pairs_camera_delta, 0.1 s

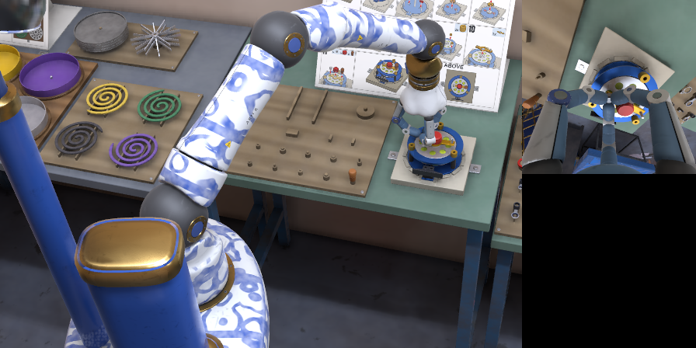R 333 -77 1791, 11 69 72, 93 18 -32, 6, tips 0 -11 132, 10 6 132, -10 5 132. Base. Camera 1317, -10 -69 -71

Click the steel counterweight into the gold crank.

position x=+1 y=+7 z=+6 rotation rx=-0.2 ry=-0.1 rz=+0.2 grip=-6 thumb thumb_x=+0 thumb_y=+10 thumb_z=-7 index index_x=-13 index_y=-8 index_z=-10 middle middle_x=+13 middle_y=-7 middle_z=-10 | base forward=+0 left=+0 turn_left=+0.0
